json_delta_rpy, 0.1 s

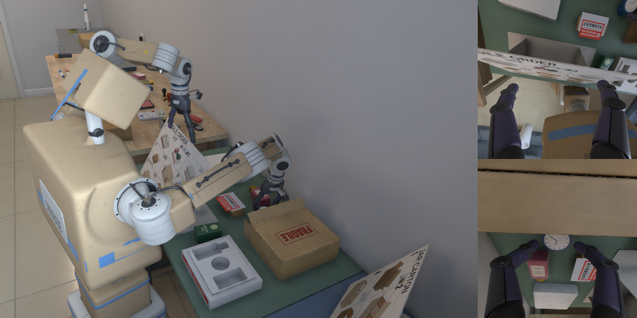R 547 -150 880, 4 20 -98, -98 21 1, 57, tips 0 -39 146, 0 35 146. L 364 131 1127, 0 0 -100, 0 -100 0, 126, tips 0 75 146, 0 -74 147. Base. Camera -251 -855 1684, 59 64 -50, 76 -65 5

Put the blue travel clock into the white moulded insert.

{"right": {"position": {"x": 0.3, "y": -0.7, "z": -1.0}, "grip": 0.54}}
